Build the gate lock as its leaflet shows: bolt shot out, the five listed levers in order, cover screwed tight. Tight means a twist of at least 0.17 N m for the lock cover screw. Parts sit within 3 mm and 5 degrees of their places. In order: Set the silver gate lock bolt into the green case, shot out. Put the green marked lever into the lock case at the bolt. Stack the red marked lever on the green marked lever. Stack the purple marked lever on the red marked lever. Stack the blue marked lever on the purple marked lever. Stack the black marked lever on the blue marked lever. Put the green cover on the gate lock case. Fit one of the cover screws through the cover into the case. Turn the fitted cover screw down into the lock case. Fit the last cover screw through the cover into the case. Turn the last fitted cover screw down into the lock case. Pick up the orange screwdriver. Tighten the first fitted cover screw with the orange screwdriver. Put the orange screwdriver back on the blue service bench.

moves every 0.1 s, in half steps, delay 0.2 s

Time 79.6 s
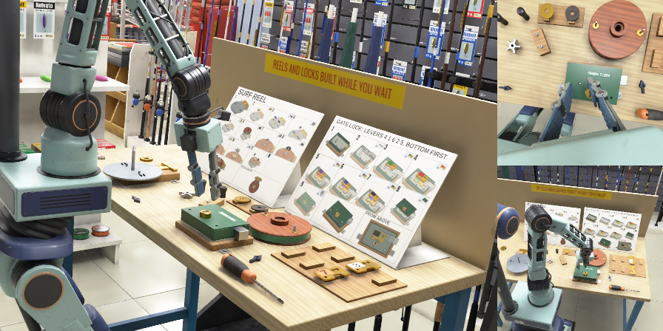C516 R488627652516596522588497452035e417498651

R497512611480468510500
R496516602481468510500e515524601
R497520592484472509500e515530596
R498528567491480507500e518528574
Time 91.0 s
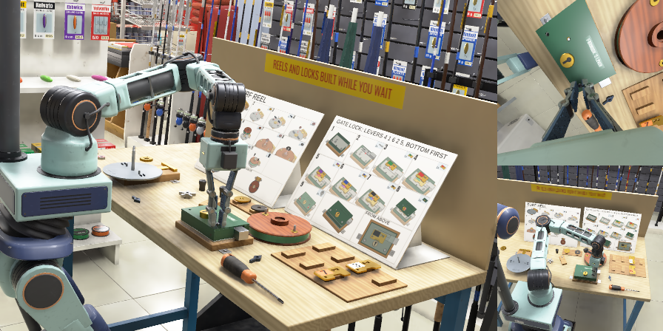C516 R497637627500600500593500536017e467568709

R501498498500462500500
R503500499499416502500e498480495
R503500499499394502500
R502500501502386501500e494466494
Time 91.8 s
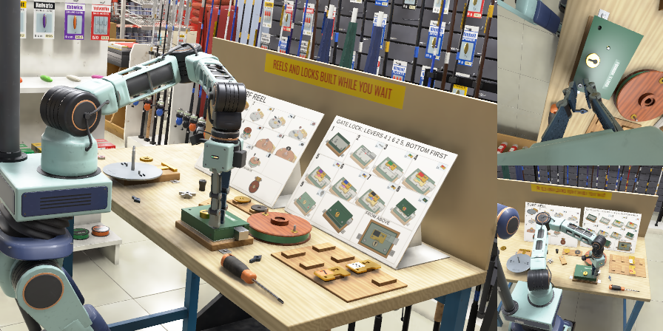C516 R497636626500600501504499600017e465558708

R500500500500384500500
R500500500500386500500e487460489
R500498500499386502500
R500500500499386502500e484458484
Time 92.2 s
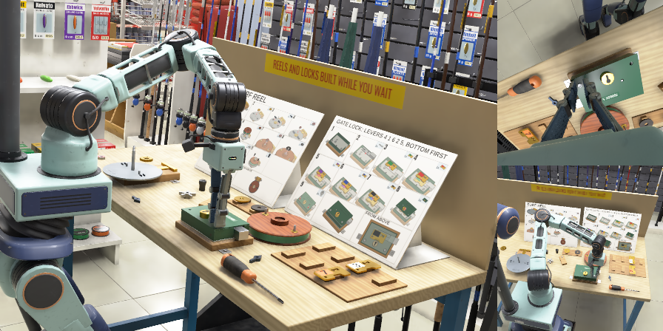C516 R497637626500600500435500576017e463549705

R500500500500386500500
R500500500500388500500e485456478
R500498500500388500500
R500498500499388502500e484454473
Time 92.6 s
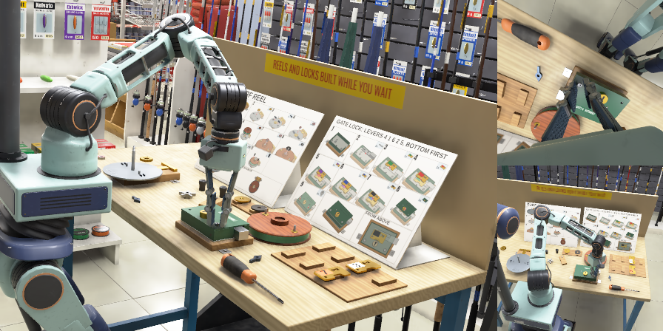C516 R497637626500600500401500490017e459539701

R500500500499388502500
R500500500500386500500e483456464
R500500500502386501500
R500498500500386500500e481456457
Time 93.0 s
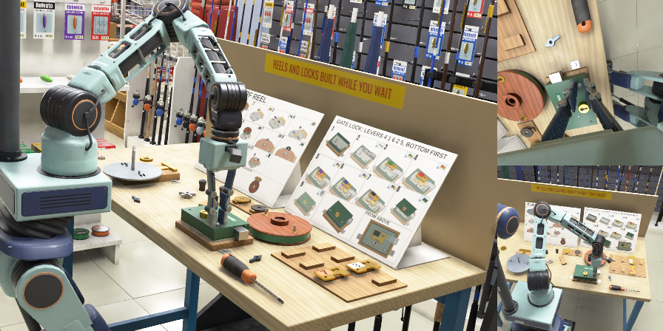C516 R497637627500600500434500425017e455528694

R500498500500386500500
R500500500499388502500e480460455
R500500500499388502500
R500500500500386500500e481464451
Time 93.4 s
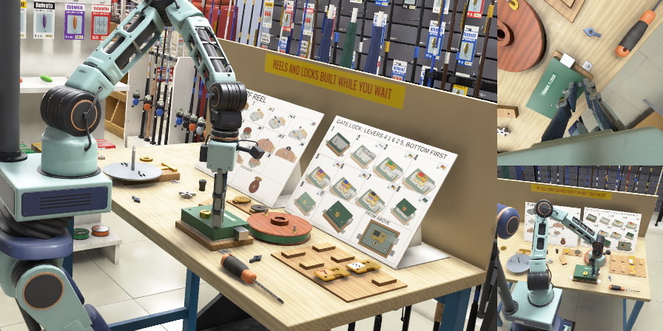C516 R496637626500600500524500403017e451519684

R500500500500386500500
R500500500500386500500e483472452
R500498500500386500500
R500500500500388500500
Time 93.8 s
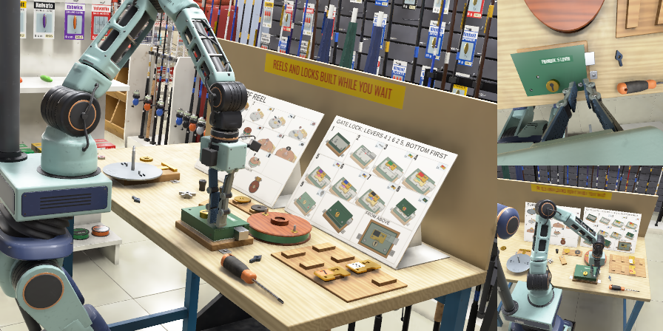C516 R496637627500600500584501445017e447511673

R500502500500386500500e487482457
R500502500499390502500
R499502502500424500500
R500500500500470500500
